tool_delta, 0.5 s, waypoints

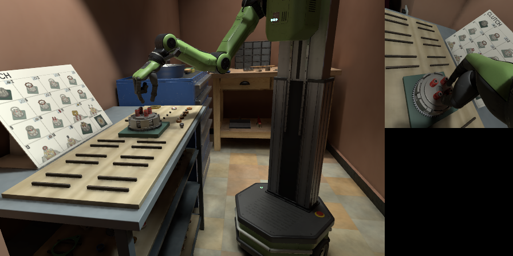R -175 167 883, 0 100 0, -82 0 -58, 12, tips 15 28 124, 15 66 125, 6 44 74, -10 40 66. Base. Camera 1121, -1 31 95, 100 5 0

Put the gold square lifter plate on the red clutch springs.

R500500500500500500501t500501500i500500500m500500500r500500500 B430501480
